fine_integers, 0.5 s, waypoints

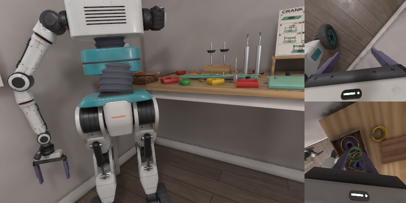R 411 -53 922, -1 -1 -100, 27 -96 1, 55. L 40 401 361, 0 0 -100, 0 100 0, 128. Base. Camera -868 -26 988, 95 -17 -26, -20 -98 -7
41125,-5283,92233,31068,4220,-133,5472,4049,40095,36075,22,-31413,-3,12800,0,0,0

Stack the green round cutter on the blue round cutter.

41711,-1997,90168,31148,4094,-34,5034,4037,40058,36075,21,-31420,1,12800,-14,6,-2
